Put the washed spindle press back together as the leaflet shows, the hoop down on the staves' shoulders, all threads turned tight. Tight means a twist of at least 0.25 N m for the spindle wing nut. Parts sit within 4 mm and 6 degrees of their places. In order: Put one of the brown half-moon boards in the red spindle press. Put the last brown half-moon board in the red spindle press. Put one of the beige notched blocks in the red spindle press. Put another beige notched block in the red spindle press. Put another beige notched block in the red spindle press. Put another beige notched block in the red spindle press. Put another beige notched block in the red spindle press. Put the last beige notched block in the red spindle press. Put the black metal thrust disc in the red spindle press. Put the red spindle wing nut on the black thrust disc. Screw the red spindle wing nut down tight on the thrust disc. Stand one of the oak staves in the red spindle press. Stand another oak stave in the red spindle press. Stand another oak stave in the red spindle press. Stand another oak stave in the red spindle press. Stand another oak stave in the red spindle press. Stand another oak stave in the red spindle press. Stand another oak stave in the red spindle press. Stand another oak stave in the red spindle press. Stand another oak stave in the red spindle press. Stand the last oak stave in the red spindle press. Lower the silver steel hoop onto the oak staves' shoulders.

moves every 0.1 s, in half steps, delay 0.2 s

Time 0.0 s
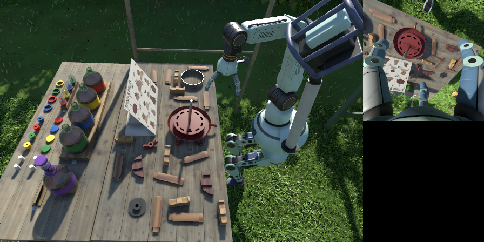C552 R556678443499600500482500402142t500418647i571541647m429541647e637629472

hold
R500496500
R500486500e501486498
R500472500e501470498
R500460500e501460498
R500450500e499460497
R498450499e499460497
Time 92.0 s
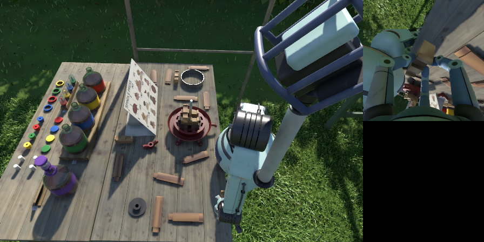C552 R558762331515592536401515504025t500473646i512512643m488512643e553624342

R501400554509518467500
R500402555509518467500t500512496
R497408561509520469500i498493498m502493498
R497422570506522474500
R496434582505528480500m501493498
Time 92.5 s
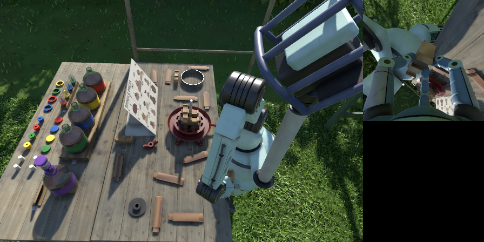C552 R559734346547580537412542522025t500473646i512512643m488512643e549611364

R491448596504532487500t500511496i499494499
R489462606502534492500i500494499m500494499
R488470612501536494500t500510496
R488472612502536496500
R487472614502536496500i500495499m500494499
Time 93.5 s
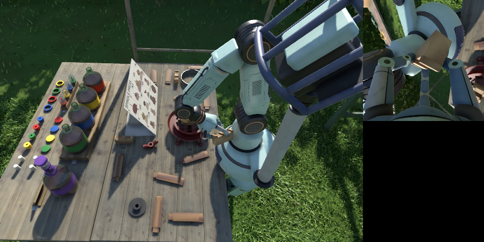C552 R555709399573568494452558566024t500475646i514513644m488510643e561598403

R489474615502534496500t500505499i497493498m500500501
R491478591502526496500t500504499i499494499m498502502
R496490545501510498500t500503499i500495499m496503502
Rt500501500i502496500m495503502
Ri502497500m495503502
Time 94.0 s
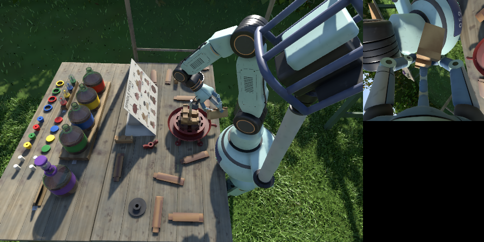C552 R552702427568567470476559577022t500476646i515514644m488507643e559599412

Rt501500500i502498500m495502502
R496494527501508498500i502499501
R492484572499524497500m497501501
R490476604498534499500t500503499i499497500m499500500
R491474616498538499500t500500501i501500501m498501501
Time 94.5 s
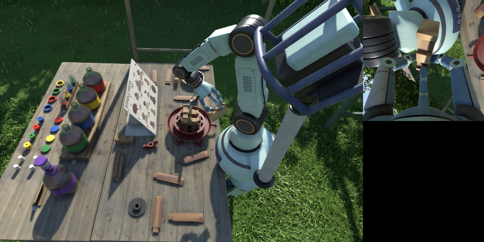C552 R552702431568566469479559578030t500475647i519513646m482511645e558599413

R491474616499538497500t500499501
R492474614499536497500
R492476614498536499500i501500500
R491478611498538499500
R490490595503542499500
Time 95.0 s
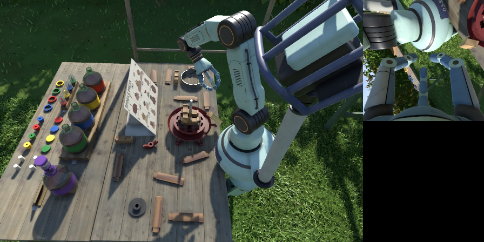C552 R549694460554565446507560579032t500476647i520512647m480511646e553605433

R490512571506548501500
R488538539513558502500
R486566506522568500500
R484586483527572495500
R482596469529576492500
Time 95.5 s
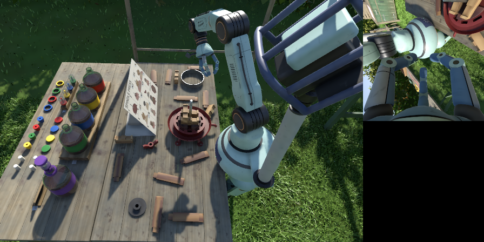C552 R545695482525568431541558571032t500476647i521512647m479512647e555614452

R481602462530578488500
R481602462528578483500
R481602462523576480500
R479598465519568480500
R481588471515554483500
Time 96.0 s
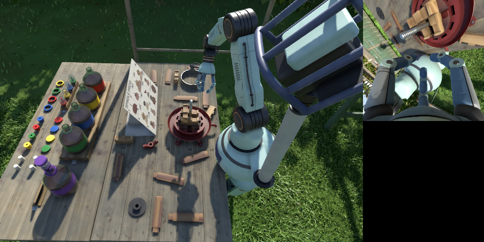C552 R539722474487584447586536535032t500476647i521512647m479512647e560609447

R485570480511536487500
R489550486506522492500
R493532492
R495516497
R498506499500500500500
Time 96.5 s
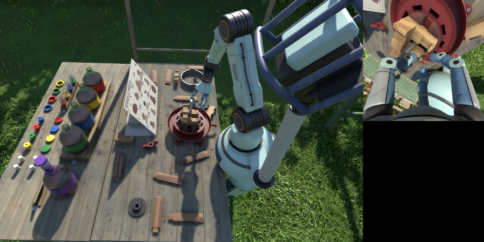C552 R534744468479591464598521497032t500476647i521512647m479512647e556612449

hold
hold
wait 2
R500494500t500489500i510506500m490506500
R500486500t500477500i520512500m480512500
R500476500t500469500i529516500m471517500
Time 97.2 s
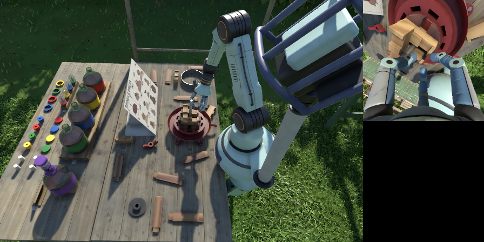C552 R533746467479591465598521496032t500476647i521512647m479512647e555613450

R501466503500502500500t500465499i532518500m468519500
R505466504501508498500t500474499i526515499m474515499
R512472508500516496500t500484499m484509499
R519488511501526494500t500491499i507504499
R525504517501536494500t500495500
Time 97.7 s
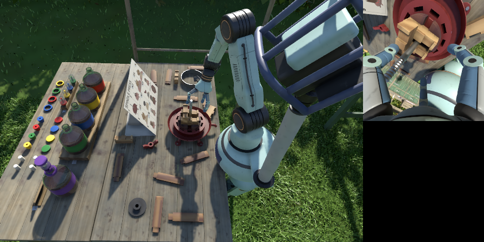C552 R534739468478591466598521493118t500433647i558533648m442533648e558609444

R530516521499546493500
R533524523497552492500t500501500
R532526522499554493500
R526526519499554493500t500501500
R524524518498554495500
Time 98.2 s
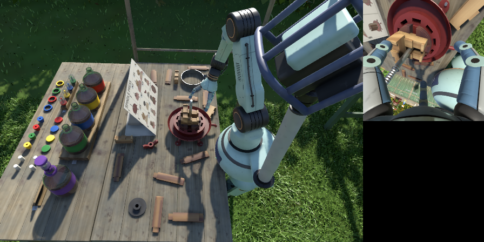C552 R541741473473593474589515458135t500424647i565537647m435537647e562608446

R522524519497554496500
R522524519496554498500
R520524519496552500500
R522524519495554502500
R523524518494554504500
